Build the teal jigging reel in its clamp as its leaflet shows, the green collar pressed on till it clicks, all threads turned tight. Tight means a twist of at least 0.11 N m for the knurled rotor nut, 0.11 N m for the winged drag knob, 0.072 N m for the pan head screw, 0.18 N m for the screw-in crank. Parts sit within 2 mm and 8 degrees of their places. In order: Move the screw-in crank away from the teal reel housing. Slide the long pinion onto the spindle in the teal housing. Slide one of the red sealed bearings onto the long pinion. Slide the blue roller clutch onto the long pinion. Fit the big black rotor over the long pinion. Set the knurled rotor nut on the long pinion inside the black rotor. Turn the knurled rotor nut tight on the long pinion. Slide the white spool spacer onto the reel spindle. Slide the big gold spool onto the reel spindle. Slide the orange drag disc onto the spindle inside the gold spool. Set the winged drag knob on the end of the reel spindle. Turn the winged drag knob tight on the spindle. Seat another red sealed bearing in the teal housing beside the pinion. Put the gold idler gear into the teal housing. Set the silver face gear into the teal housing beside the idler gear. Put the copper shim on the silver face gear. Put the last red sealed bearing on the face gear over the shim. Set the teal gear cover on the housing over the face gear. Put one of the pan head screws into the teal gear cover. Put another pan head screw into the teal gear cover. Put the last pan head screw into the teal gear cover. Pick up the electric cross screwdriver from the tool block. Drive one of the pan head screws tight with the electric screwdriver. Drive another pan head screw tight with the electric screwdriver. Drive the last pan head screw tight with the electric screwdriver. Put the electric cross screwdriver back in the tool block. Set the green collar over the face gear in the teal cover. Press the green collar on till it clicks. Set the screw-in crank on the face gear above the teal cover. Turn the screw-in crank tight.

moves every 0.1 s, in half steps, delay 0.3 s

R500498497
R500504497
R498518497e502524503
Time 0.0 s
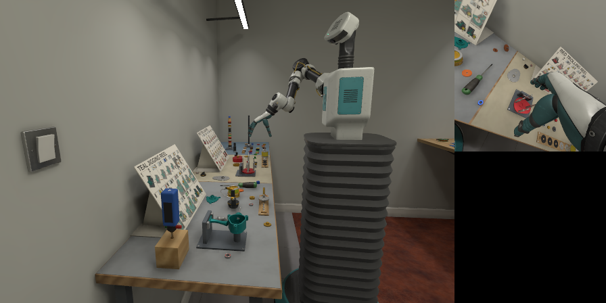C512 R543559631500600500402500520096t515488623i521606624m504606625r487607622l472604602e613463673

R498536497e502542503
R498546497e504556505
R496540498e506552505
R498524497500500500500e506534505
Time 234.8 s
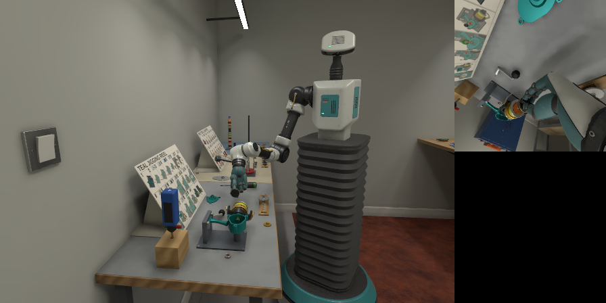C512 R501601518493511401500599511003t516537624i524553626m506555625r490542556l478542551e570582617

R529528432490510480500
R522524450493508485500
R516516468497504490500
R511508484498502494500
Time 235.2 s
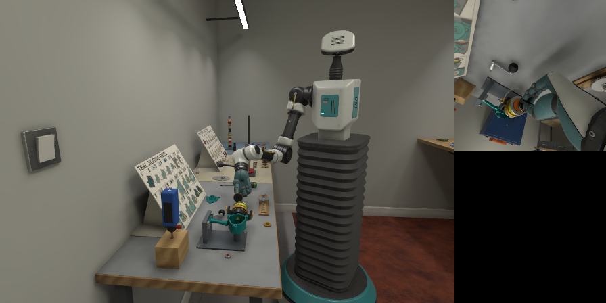C512 R506605506490506401511599505003t516537624i524553626m506555625r490542556l478542551e574581605

hold
hold
hold
R498502491
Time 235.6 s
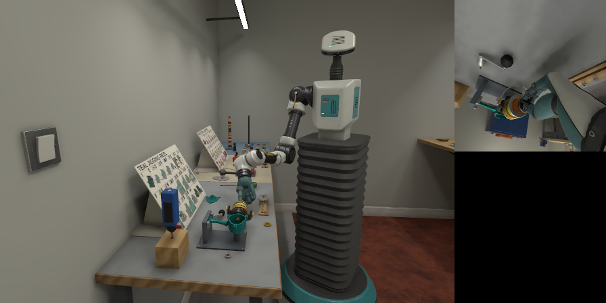C512 R508608499487504401518598502003t516537624i524553626m506555625r490542556l478542551e575580602

R494504479501498502500
R496502478
R499500486
hold
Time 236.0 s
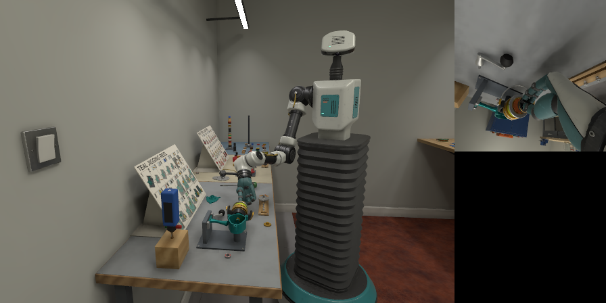C512 R507609497487504401518598502003t516537624i524553626m506555625r490542556l478542551e574579600

hold
hold
hold
hold
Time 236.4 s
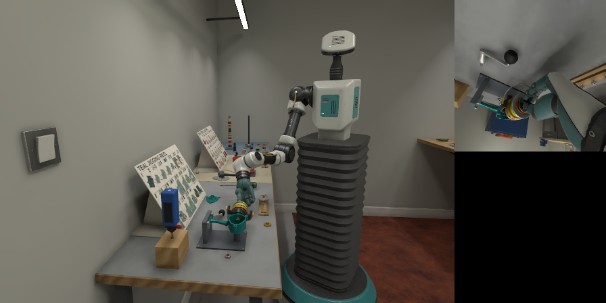C512 R506609495488504401518598502003t516537624i524553626m506555625r490542556l478542551e573578598

R504500499499500496500
R504500499499500488500
R504500499497500477500
R504500499495500471500
R504500499496500468500
R504500499494500466500
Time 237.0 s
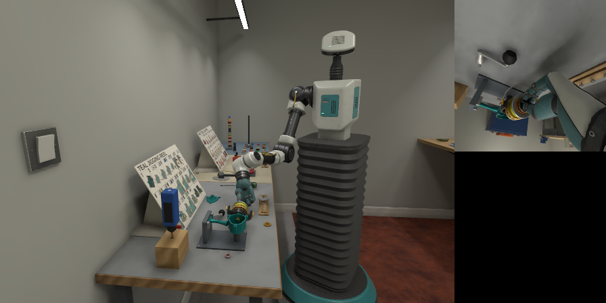C512 R506609495488504401525597501003t515537624i524553626m506555625r490542556l478542551e571577598

R506498501496498465500
R506498501494498466500
R506498501496500478500
R506498501498500491500
